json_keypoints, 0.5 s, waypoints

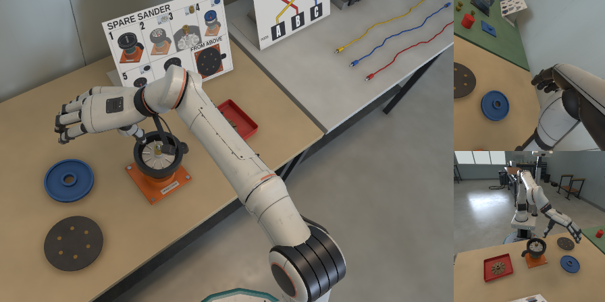R 628 357 244, 22 16 -96, 10 98 19, 136, tips 21 -29 168, 30 157 172, 6 157 174, -18 158 168, -40 151 143. Camera 96 302 1093, 45 -25 -86, -24 -96 15
{"arm": {"points": [601.0, 337.5, 359.5, 619.8, 280.3, 229.6, 635.4, 433.1, 258.6], "thumb": [21.1, -29.4, 167.6], "index": [30.0, 157.2, 172.0], "middle": [5.5, 157.1, 173.5], "ring": [-17.5, 157.6, 167.7], "little": [-39.7, 151.1, 143.3]}}

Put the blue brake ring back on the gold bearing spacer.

{"arm": {"points": [608.7, 422.2, 316.5, 611.3, 380.8, 179.5, 650.3, 524.9, 225.8], "thumb": [21.0, -23.9, 171.0], "index": [30.0, 155.0, 173.6], "middle": [5.5, 155.4, 174.8], "ring": [-17.6, 155.8, 169.4], "little": [-40.2, 153.1, 141.6]}}
